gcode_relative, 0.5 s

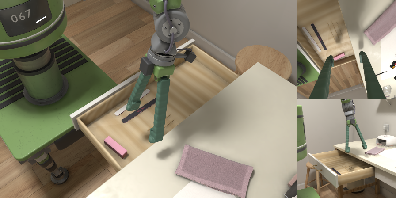R 604 100 178, 2 -27 -96, 98 -19 8, 114. Camera 945 -190 856, -46 41 -79, 66 75 1

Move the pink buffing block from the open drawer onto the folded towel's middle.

G91 G1 X-60.7 Y-18.4 Z-37.2 A-5.3 B4.1 C14.6 S114.5
